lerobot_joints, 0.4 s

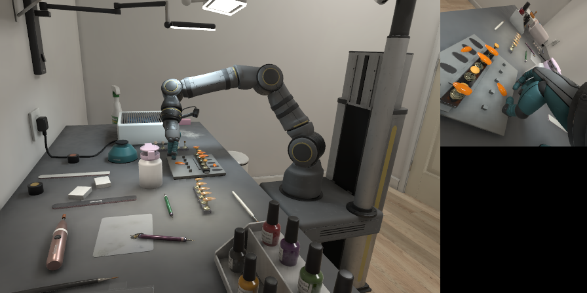R joints 48 30 43 82 19 74 -93, 498 -20 775, 1 3 -100, 21 98 3, 11, tips 14 23 90, 15 55 92, 6 37 62. Torso joints 269. Base. Camera 611 813 1093, -28 -91 -31, -96 28 4
{"j1.pos": 48.0, "j2.pos": 30.3, "j3.pos": 43.0, "j4.pos": 81.6, "j5.pos": 19.2, "j6.pos": 74.2, "j7.pos": -92.7, "grip.pos": 13, "thumb_x.pos": 14.3, "thumb_y.pos": 22.9, "thumb_z.pos": 90.0, "index_x.pos": 14.7, "index_y.pos": 55.5, "index_z.pos": 91.5, "middle_x.pos": 5.5, "middle_y.pos": 36.5, "middle_z.pos": 61.9, "t1.pos": 268.8, "forward.pos": 0.0, "left.pos": 0.0, "turn_left.pos": 0.0}

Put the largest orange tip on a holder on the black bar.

{"j1.pos": 49.9, "j2.pos": 28.0, "j3.pos": 43.8, "j4.pos": 87.5, "j5.pos": 20.8, "j6.pos": 71.4, "j7.pos": -95.1, "grip.pos": 13, "thumb_x.pos": 14.3, "thumb_y.pos": 22.7, "thumb_z.pos": 90.1, "index_x.pos": 14.7, "index_y.pos": 55.3, "index_z.pos": 91.5, "middle_x.pos": 5.5, "middle_y.pos": 37.1, "middle_z.pos": 61.1, "t1.pos": 268.8, "forward.pos": 0.1, "left.pos": -0.1, "turn_left.pos": 0.0}
